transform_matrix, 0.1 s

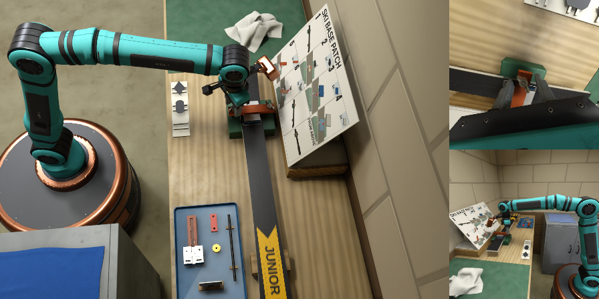R 589 -487 109, 0 0 -100, 15 99 0, 44. Base. Camera 98 -1034 1247, 29 35 -89, 77 -64 0
matrix: -0.989 0.146 -0.002 0.589 0.146 0.989 0.004 -0.487 0.002 0.004 -1.000 0.109; gripper: 0.044
base: 0.000 0.000 0.000

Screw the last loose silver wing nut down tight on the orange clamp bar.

matrix: -0.992 0.127 -0.002 0.593 0.127 0.992 0.004 -0.496 0.003 0.003 -1.000 0.120
